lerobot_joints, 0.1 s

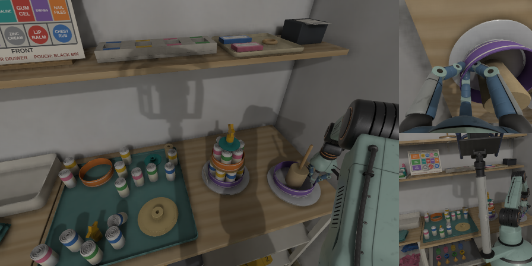R joints 52 47 81 5 47 -106, 340 -481 59, -2 -3 -100, 64 77 -4, 0, tips 0 -8 147, 6 4 146, -7 5 147. Torso joints 287. Base. Camera 52 178 729, 72 -29 -63, -37 -93 0
{"j1.pos": 52.4, "j2.pos": 47.3, "j3.pos": 80.7, "j4.pos": 5.0, "j5.pos": 46.9, "j6.pos": -105.8, "grip.pos": 0, "thumb_x.pos": 0.0, "thumb_y.pos": -8.0, "thumb_z.pos": 147.1, "index_x.pos": 6.0, "index_y.pos": 4.2, "index_z.pos": 146.0, "middle_x.pos": -6.5, "middle_y.pos": 5.1, "middle_z.pos": 146.6, "t1.pos": 286.6, "forward.pos": 0.0, "left.pos": 0.0, "turn_left.pos": 0.0}

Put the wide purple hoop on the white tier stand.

{"j1.pos": 53.1, "j2.pos": 48.0, "j3.pos": 79.8, "j4.pos": 6.1, "j5.pos": 47.8, "j6.pos": -107.3, "grip.pos": 1, "thumb_x.pos": 2.0, "thumb_y.pos": 8.0, "thumb_z.pos": 138.1, "index_x.pos": -4.9, "index_y.pos": -10.8, "index_z.pos": 135.0, "middle_x.pos": 0.5, "middle_y.pos": -5.8, "middle_z.pos": 140.5, "t1.pos": 286.6, "forward.pos": 0.0, "left.pos": 0.0, "turn_left.pos": 0.0}
